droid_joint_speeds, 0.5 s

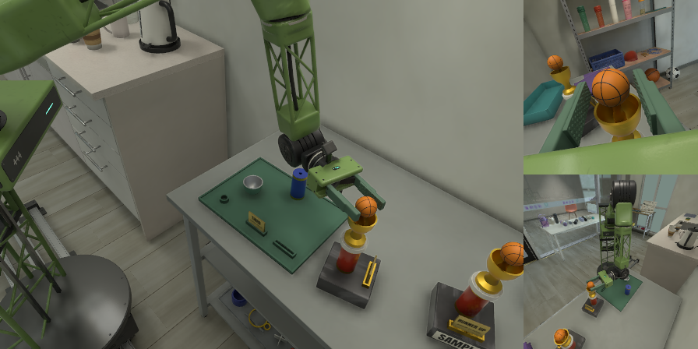R joints 4 61 107 -117 85 -11, 921 -271 255, 40 -92 1, -92 -40 1, 55. Torso joints 816. Base. Camera 643 -708 766, 10 73 -67, 99 -10 4

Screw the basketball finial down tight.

[0.03, -0.19, 0.06, 0.05, -0.64, -0.23, 0.47, 0.000, 0.000, 0.000, 0.000]
